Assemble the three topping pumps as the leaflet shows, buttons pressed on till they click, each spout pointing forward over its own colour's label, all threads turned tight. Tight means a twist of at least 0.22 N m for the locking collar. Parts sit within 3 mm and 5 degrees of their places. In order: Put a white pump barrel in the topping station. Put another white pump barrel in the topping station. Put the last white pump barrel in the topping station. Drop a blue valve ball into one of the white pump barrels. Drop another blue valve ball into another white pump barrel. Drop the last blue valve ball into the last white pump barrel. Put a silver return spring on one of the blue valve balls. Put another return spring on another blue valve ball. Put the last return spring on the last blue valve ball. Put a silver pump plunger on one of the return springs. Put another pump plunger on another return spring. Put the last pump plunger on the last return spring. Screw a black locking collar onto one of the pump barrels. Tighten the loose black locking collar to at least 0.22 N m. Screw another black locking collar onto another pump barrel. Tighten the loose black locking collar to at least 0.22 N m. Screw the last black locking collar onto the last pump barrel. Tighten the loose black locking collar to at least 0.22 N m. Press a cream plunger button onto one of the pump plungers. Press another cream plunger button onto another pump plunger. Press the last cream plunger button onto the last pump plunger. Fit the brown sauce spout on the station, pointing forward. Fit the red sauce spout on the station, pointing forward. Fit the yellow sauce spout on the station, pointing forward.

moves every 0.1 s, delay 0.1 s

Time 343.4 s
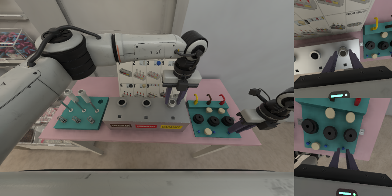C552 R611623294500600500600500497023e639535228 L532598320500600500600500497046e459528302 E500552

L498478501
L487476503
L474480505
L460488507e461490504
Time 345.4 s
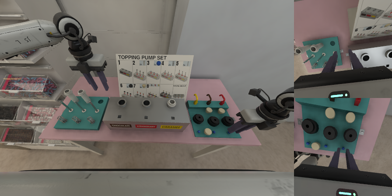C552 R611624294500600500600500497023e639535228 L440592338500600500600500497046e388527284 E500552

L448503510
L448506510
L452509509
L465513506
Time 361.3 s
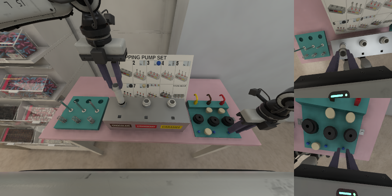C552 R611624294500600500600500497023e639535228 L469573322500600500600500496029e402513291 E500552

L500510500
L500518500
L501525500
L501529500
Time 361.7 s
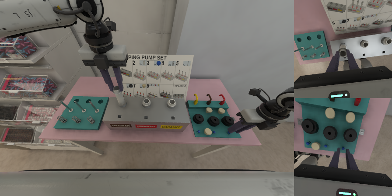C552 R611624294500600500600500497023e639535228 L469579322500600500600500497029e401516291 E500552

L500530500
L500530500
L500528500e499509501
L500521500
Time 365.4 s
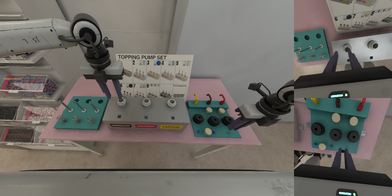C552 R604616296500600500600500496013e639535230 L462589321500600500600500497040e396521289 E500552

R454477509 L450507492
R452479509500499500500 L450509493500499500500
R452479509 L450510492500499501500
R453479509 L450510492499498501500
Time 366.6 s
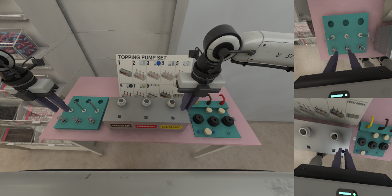C552 R540591308501600500600499497013e613523284 L397603312501600500600499504040e365532245 E500552

R448499510 L471523496
R448500510 L485520498
R448500511 L495512499
R448500511
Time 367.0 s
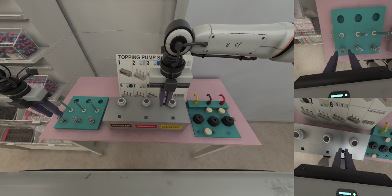C552 R517590313501600499600499497013e593522297 L386612310500600500600500505040e364534239 E500552

R449500510 L500500500
R449500510e450498509
R448500511e449498505
R448501511
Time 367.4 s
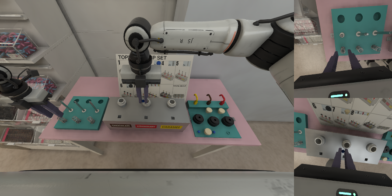C552 R494591317501600499600499497013e570522303 L386613310500600500600500505040e364534239 E500552

R450503511
R453506511
R466512508
R480515505
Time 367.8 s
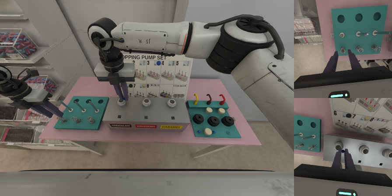C552 R473592321501600499600499497013e547523302 L386613310500600500600500505040e364534239 E500552

R492511504
R498504502
hold
hold
R501500501500500500510
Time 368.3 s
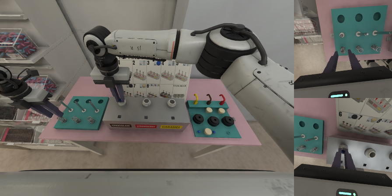C552 R470596323500600500600500497013e541526301 L386613310500600500600500505040e364534239 E500552

hold
hold
hold
hold
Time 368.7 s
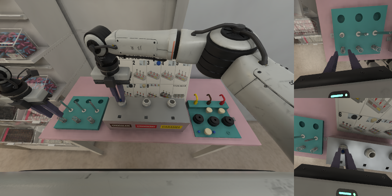C552 R470596323500600500600500497023e542526301 L386613310500600500600500505040e364534239 E500552

hold
hold
hold
hold
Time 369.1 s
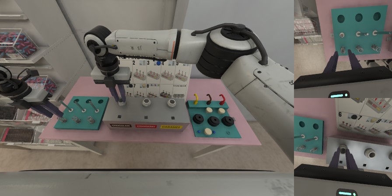C552 R470596323500600500600500497023e542526301 L386613310500600500600500505040e364534239 E500552

hold
hold
R509492497500505500500
R520485495500509500500
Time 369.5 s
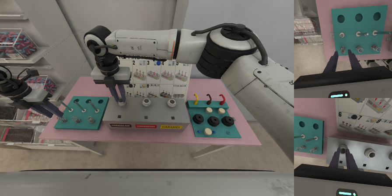C552 R470596322500600500600500496023e542526301 L386613310500600500600500505040e364534239 E500552

R534487493500511500500
R545494490500513500500
R550498489500514500500
R551499488499513500500
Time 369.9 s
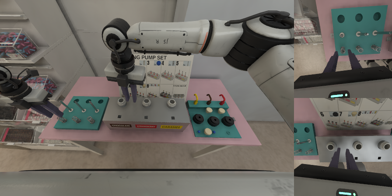C552 R486591319499600501598501478023e557522303 L386613310500600500600500505040e364534239 E500552

R551500488499513499500
R551500488499513499500
R551500488499513499500e549496487
R551500489499513499500e549495483
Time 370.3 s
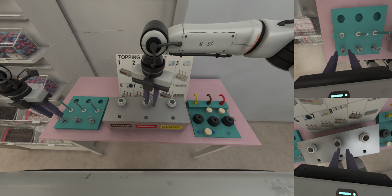C552 R509591314499600501591501459023e580521301 L386613310500600500600500505040e364534239 E500552

R551501489499513499500
R551501488499513500500
R551502488499513500500
R551504488499513499500
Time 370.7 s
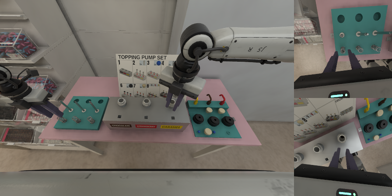C552 R531591308499600501581501442023e602521292 L386613310500600500600500505040e364534239 E500552

R550507489499513499500
R549510489500513499500
R549513489500513499500e535508460
R548516489499513499500
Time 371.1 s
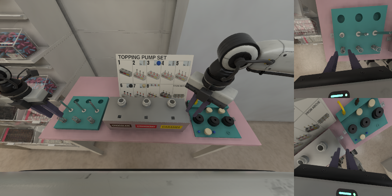C552 R553595303500600501568501427023e620525277 L386613310500600500600500505040e364534239 E500552

R546520489499513500500
R545524490500513500500
R543527490500512499500
R541530491500512499500
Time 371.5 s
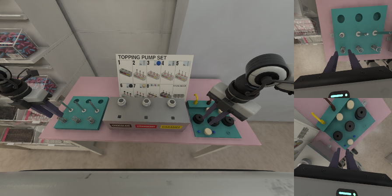C552 R573604299499600501553501415023e633530257 L386613310500600500600500505040e364534239 E500552

R538533492500513499500
R533533492500513499500
R523529495500510500500
R513523497500507500500
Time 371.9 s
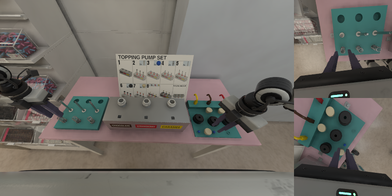C552 R588619295500600500536500407023e638535242 L386613310500600500600500505040e364534239 E500552

R505513499500504499500
hold
hold
hold
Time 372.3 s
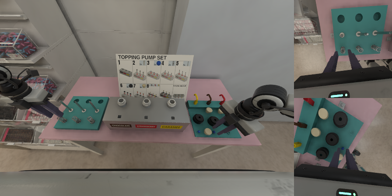C552 R591623294500600500531500405023e638536240 L386613310500600500600500505040e364534239 E500552

hold
R500508501
R501516501
R501518501
R500515500
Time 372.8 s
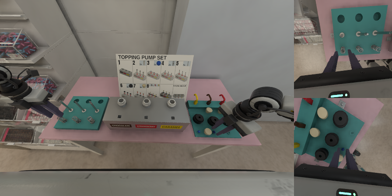C552 R591627295500600500531500405023e638536241 L386613310500600500600500505040e364534239 E500552

R500508500
R500503500
hold
hold
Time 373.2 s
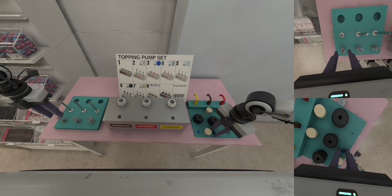C552 R591631295500600500531500405023e638537243 L386613310500600500600500505040e364534239 E500552

R500499500500500501487
hold
hold
hold
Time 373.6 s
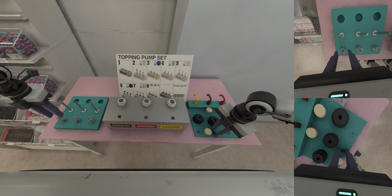C552 R591631295500600500531500405023e638537242 L386613310500600500600500505040e364534239 E500552

hold
hold
R500500500500500500496
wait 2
R500487500
R498472500
R490464502
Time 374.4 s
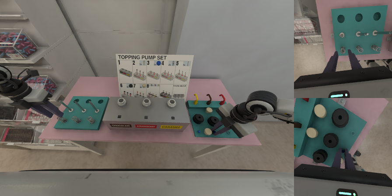C552 R591629295500600500531500405013e638537241 L386613310500600500600500505040e364534239 E500552

R480461505
R471462509e494489526 Le500501500
R465465510
R461468512
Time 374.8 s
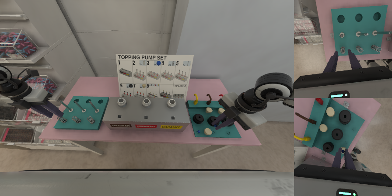C552 R583612297500600500531500405013e637534246 L386613310500600500600500505040e364534239 E500552

R459471512500500500500
R457473513
R456476513
R454481513e469483542
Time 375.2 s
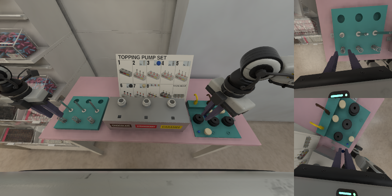C552 R565599303500600500531500405013e629528264 L386613310500600500600500505040e364534239 E500552

R452485514
R451489515
R451492515
R450496515
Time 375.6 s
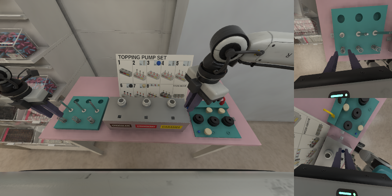C552 R544591309501600500531500405013e614522283 L386613310500600500600500505040e364534239 E500552

R450498515
R450500515
R450500515
R450503515e453498517
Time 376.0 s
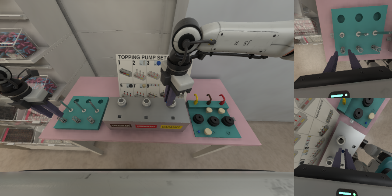C552 R522590315501600499531499405013e594520296 L386613310500600500600500505040e364534239 E500552

R454507514
R467512511
R481515507
R493510504
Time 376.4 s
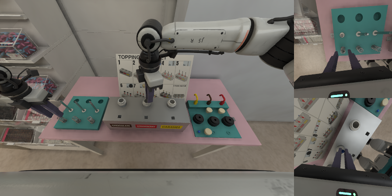C552 R503593321501600499531499405013e575521302 L386613310500600500600500505040e365534239 E500552

R499504501
hold
R500500500
R500500500500500500511
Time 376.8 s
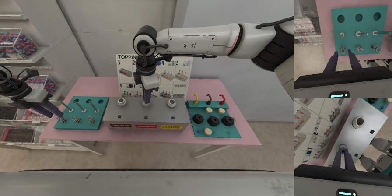C552 R501596322500600500531500405013e574523303 L386613310500600500600500505040e364534239 E500552

hold
hold
hold
hold
